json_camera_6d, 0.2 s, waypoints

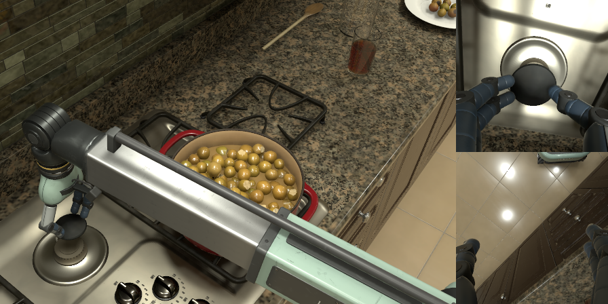R 705 -96 1217, -5 70 71, -99 6 -14, 126, tips 0 -75 146, 12 74 147, -12 74 147. L -304 131 1074, -6 70 71, -47 61 -64, 41, tips 0 29 145, 12 -29 147, -12 -29 147. Camera 981, 5 -70 -71
{"right": {"position": [0.705, -0.096, 1.217], "rotation": [0.140, 0.707, -0.693, -0.989, 0.062, -0.137], "gripper": 0.126, "thumb": [0.000, -0.075, 0.146], "index": [0.012, 0.074, 0.147], "middle": [-0.012, 0.074, 0.147]}, "left": {"position": [-0.304, 0.131, 1.074], "rotation": [0.882, 0.369, -0.293, -0.467, 0.610, -0.640], "gripper": 0.041, "thumb": [0.000, 0.029, 0.145], "index": [0.012, -0.029, 0.147], "middle": [-0.012, -0.029, 0.147]}}

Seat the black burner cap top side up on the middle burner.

{"right": {"position": [0.705, -0.096, 1.217], "rotation": [0.140, 0.707, -0.693, -0.989, 0.061, -0.137], "gripper": 0.126, "thumb": [0.000, -0.075, 0.146], "index": [0.012, 0.074, 0.147], "middle": [-0.012, 0.074, 0.147]}, "left": {"position": [-0.305, 0.136, 1.078], "rotation": [0.882, 0.369, -0.293, -0.468, 0.609, -0.641], "gripper": 0.026, "thumb": [0.000, 0.008, 0.139], "index": [0.012, -0.013, 0.142], "middle": [-0.012, -0.012, 0.142]}}
